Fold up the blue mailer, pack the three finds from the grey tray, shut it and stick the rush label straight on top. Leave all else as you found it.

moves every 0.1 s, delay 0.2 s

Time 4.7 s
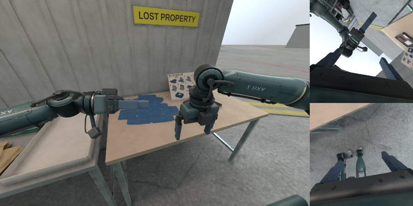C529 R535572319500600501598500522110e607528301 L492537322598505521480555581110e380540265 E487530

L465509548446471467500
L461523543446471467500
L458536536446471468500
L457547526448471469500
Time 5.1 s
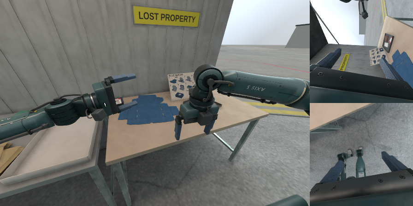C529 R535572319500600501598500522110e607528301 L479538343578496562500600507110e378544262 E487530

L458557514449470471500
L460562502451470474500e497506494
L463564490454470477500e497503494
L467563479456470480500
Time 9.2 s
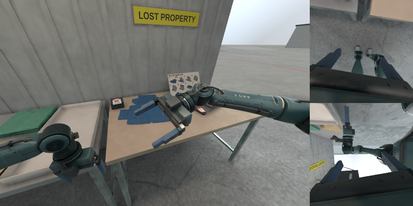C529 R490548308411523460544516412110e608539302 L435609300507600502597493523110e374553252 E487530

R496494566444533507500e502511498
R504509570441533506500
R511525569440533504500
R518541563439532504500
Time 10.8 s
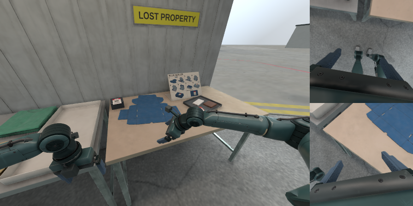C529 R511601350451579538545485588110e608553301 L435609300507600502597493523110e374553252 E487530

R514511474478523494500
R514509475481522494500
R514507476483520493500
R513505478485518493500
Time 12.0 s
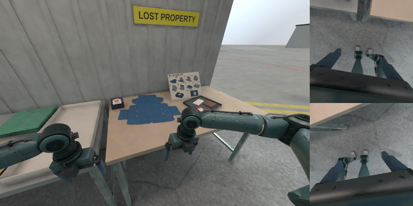C529 R527610323491600500596509526110e604553304 L435609300507600502597493523110e374553252 E487530

hold
hold
hold
B502499500
B507497500
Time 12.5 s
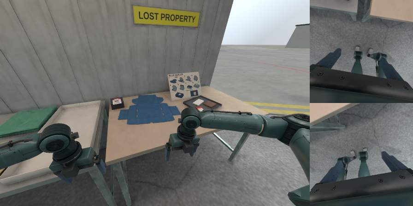C529 R528610322493600499597507523110e604553304 L435609300507600502597493523110e374553252 E487530

R500500500 B516493499
B525489498
B534485498
B541482498
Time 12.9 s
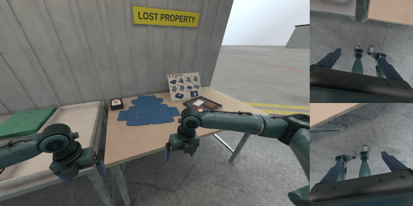C529 R528609322493600499597507523110e604553304 L435609301507600502597493523110e374553251 E487530

B548479498
B553477497
B557475497
B560473497
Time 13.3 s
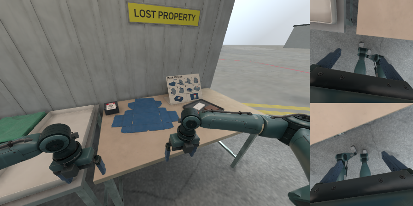C529 R528609322493600499597507523110e603553302 L435609300507600502597493523110e373553249 E487530

B562473497
B562473497
B561473497
B558474497
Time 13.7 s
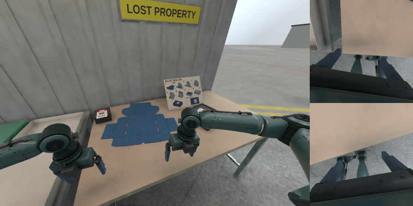C529 R528609322493600499597507523110e603553301 L435609300507600502597493523110e373553248 E487530

L500500500 B555475497
B550478497
B544481497
B537484498
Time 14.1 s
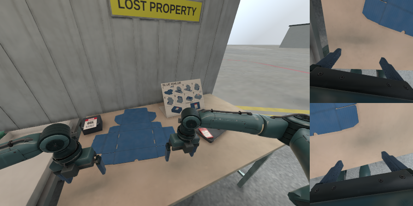C529 R528610322493600498597507523110e603553301 L435609300507600502597493523110e373553249 E487530

B529487499
B521490499
B513494499
hold
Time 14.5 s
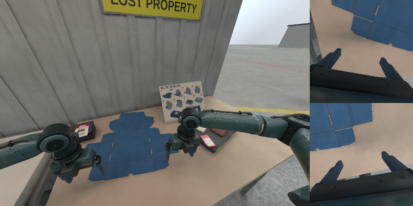C529 R528610322493600498597508523110e604553303 L435610300507600501597493523110e373553250 E487530

hold
hold
hold
hold
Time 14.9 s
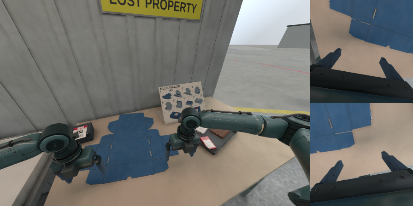C529 R528609322493600499597507523110e604553305 L435609301507600502597493523110e374553252 E487530

E503504
E517522
E535547
E548565
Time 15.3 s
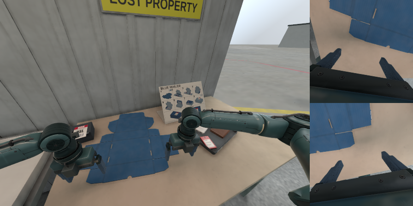C530 R528609322493600499597507523110e605552304 L436609301507600502597493522110e374552253 E488530

E546563
hold
hold
hold
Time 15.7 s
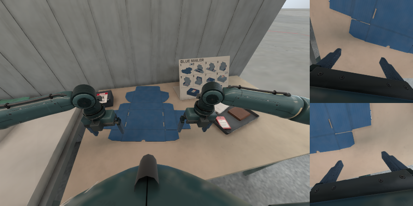C544 R545604318493600500600507505110e617547286 L450604314507600500600493504110e381547278 E498545

hold
hold
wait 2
R494509506500501500470 L497509507500501500470
R487520512 L495520516
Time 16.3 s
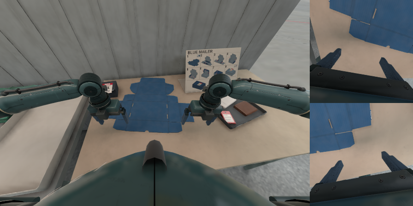C546 R548603317493600500600507502110e618546283 L453603316507600500600493501110e382546282 E500547

R482528518500502500500 L493529523500502500500
R479533521500503500500 L491533526500502500500
R477535522 L490535528500502500500
R478534522500502500500 L491535527501502500500
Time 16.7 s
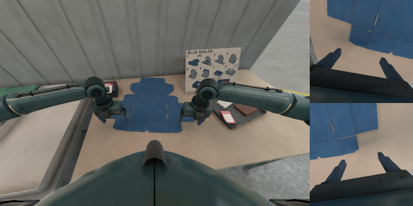C546 R542612323493600500600507499086e613550288 L450612324507600500600493499110e383549283 E500547

R483530517500502500500 L494531521501502500500
R488526511 L497526514
R493521505501501500500 L499521507
R497517502e494505502 L501517501
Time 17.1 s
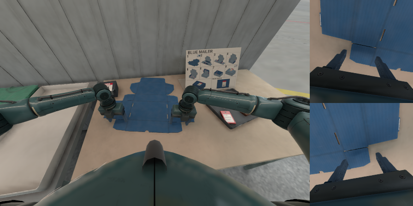C546 R533626331493600500600507496080e602558295 L447627334507600500600493496080e387555286 E500547

R499510500 L501510500
hold
hold
R496505501 L505504500
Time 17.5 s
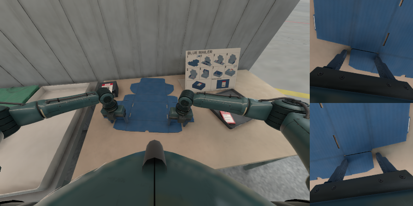C546 R532631333494600501600506495080e599561298 L447632336506600501600494496080e389558288 E500547

R492504501 L509503500
R488502502 L513502500
R486501502 L514500500e503498504
R490498501 L509498499
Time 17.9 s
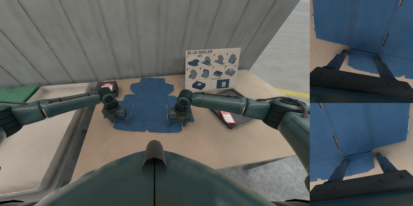C546 R530631333496600501600504495081e597561298 L449632335505600500600495496081e391559289 E500547

R494496499 L507496498
R498495493500498503500 L510495490500500497500
R503496485500497503500 L515496480500499497500
R506498479 L517498473
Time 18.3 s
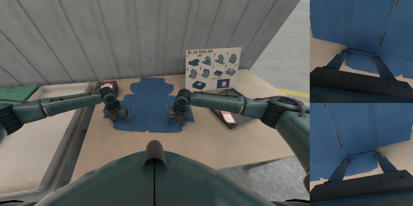C546 R530631332496600500600505495081e597561298 L450631334505600500600495497081e391557289 E500547

R506499476500498503500 L518499471500499498500
R507499475500497502500 L519499470500498498500
R507498476500497502500 L519499469500498498500
R507498477 L518499471500498497500
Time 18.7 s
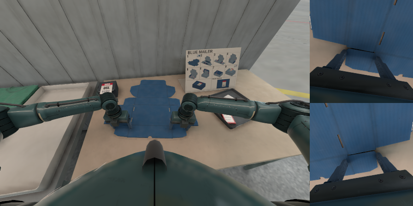C546 R534630324495600500600505498082e603561294 L454631324505600500600495499081e389558287 E500547

R505498478500498503500 L517498474
R500492486500498504500e509492494 L514491483
R494484495e505491499 L512484493499500496500
R488478499499499506500e503493500 L513479498499500493500
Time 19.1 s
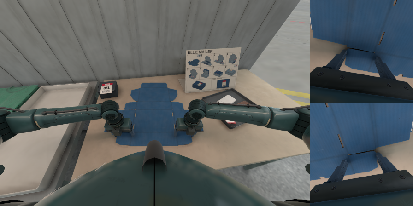C546 R539629315494600500600506501082e610559288 L459630312505600501600495502082e388560285 E500547

R484476499499499508500 L516477499500500492500
R479476499500500509500 L521476499500501491500
R474478499500500508500 L526477499500501491500e506494508
R470483498500499508500 L532482499500500492500
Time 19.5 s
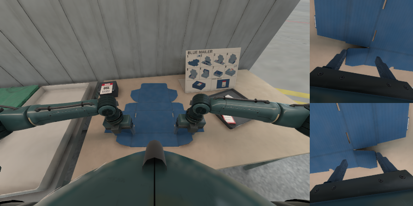C546 R537621315490599500599510501082e611556289 L462621312510600501600490502082e388558285 E500547

R467489498500499508485 L534488499500500492485
R465496498499499511500 L536496499499501489500
R465504498499499514465 L534505499499501486464
R472515499499499517500 L528515499499500483500
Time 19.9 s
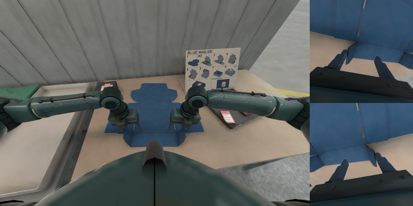C546 R525611315483599501599517501073e607555293 L474612313517599501599483502073e392555291 E500547

R480521499498500519483 L520522499500500481482
R488524499499500517500e511516483 L512525499500500483500
R490521499500500513500 L510521500501500487500
R492521499500500509500 L507521500500500491500
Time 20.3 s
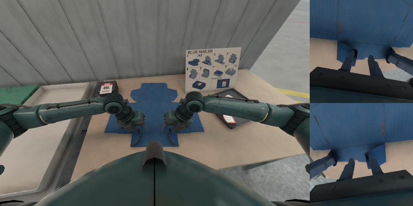C546 R515616314461592499592539501040e606560291 L485617312539592500592461502040e393561289 E500547

R494519500500500506500 L506520500500500495500
R497512500 L503512500500500498500
R500502500500500500505 L501502500500500500505
R505489500500500495500 L496489500500500505500
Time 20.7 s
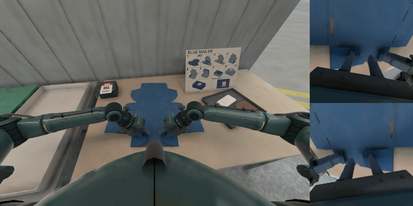C546 R512625314450587499587550502040e608566287 L487626312549587501587451501040e391567284 E500547

R510479500500500489511 L491478501500500510515e502483512
R516476501500500485500 L484476501500500514500e503478514
R521479504500500483516 L479479503500500517516
R522485512500500482500 L478484511500500518500
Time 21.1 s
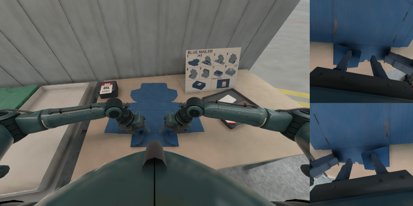C546 R514619314460591499591540502055e607563289 L485620312540591501591460501055e392564287 E500547

R521491522500500483516 L478490521500500517516
R519499534500500487500 L480498533499500513500
R516505543500499491500 L483505543499500509500
R516510546500499494500 L482510546500500506500
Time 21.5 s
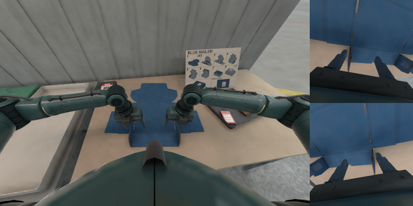C546 R524614321483599500599517501080e604556295 L475614319516599501599484501080e395556293 E500547

R518513546e491497507 L481512545
R519514545 L480513544
R518513545501500499500 L480514544500500501500
R518514545 L480514544
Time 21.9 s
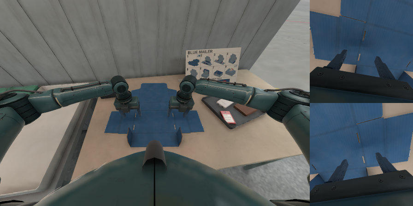C546 R532618341491600499600509502080e598555300 L467618339509600500600491501080e400555297 E500547

R518514544 L480514544501499501500e517499511
R515516538501501499500 L483515538501499501500e518501510
R511517530 L488516529501500501500
R505518517 L495518516
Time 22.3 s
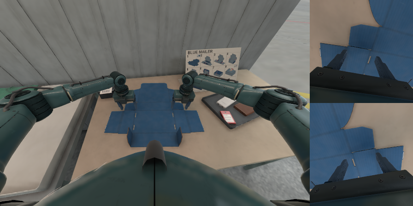C546 R540624360492600499600508502080e592556303 L458625358508600500600492502080e406556300 E500547

R500518506 L500518506
R499511500 L501511501
R499504500500500500500
hold
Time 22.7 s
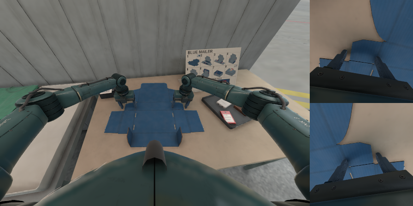C546 R542631367493600500600507501080e585559305 L456632364507600500600493502080e412559303 E500547

hold
R495503501 L505502501
R491503502500499501500 L510502502
R488502502 L513501502
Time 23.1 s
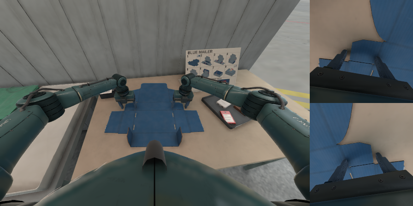C546 R541631367494600500600506501080e584559306 L456632364506600500600494502080e413559303 E500547

R488501502 L512501502
R492499502 L507498501
R492495501 L507494500
R491488500500499504500 L508488500500500497500
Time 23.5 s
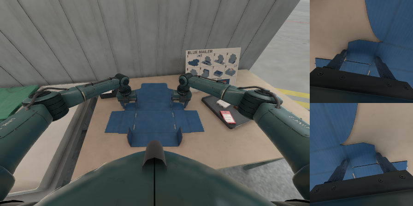C546 R540631367495600500600505501081e582559306 L459632365505600500600495503081e415560304 E500547

R490482499500499505500 L510482500500500496500
R486478499500499506500 L513478499500501494500
R483477499500500507500e505491500 L517477499500501492500
R477476499500500508500e502491501 L522477500500501492500
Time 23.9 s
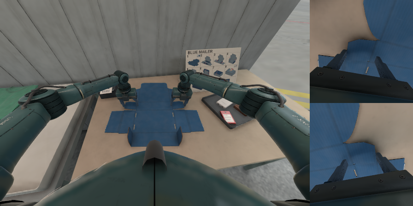C546 R539626368493600500600507502081e583558306 L459626365507600500600493503081e414558304 E500547

R473479498500499508500e498493503 L527479500500501492500
R468484498500499508500 L532483500500501493500
R465490498499499507485 L534489500500501493485e511497505
R463497498499499510500 L536497500500501490500e510502503
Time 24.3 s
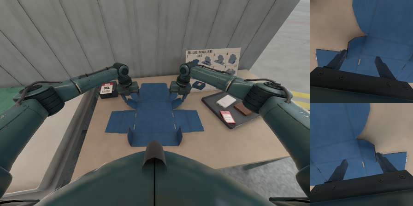C546 R532614368486599500599514501081e584553308 L466615365514599501599486503081e414555305 E500547

R465506498499499513464 L533506500500500487463e507511500
R473516498499499517500 L527516500499500483500e500518495
R481522499498500519481 L519522500500500482480
R488525499498501516500 L512526500500500484500
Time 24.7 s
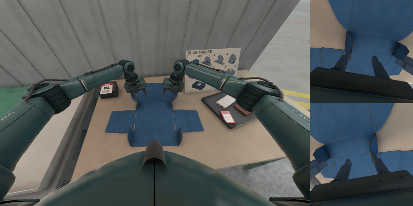C546 R517611368473596500596527502053e579553309 L481612366527596501596472502054e419554307 E500547

R489521499500500512500 L511521500500500487500
R492521499500500508500 L508521499500500492500
R494519500500500506500 L506520500501500495500
R496512500 L503513500
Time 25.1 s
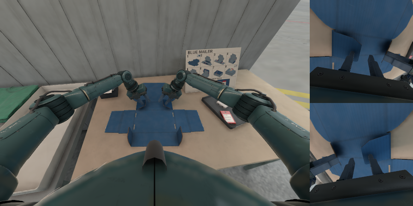C546 R512621367453588499588547502040e579563306 L486622365547588501588453502040e418563304 E500547

R499502499500500500505 L499502500500500500505
R505488500500500494500 L495488500500500506500
R511478500500500488515 L489477500500500512511
R518475499501500484500 L482474499500500516500
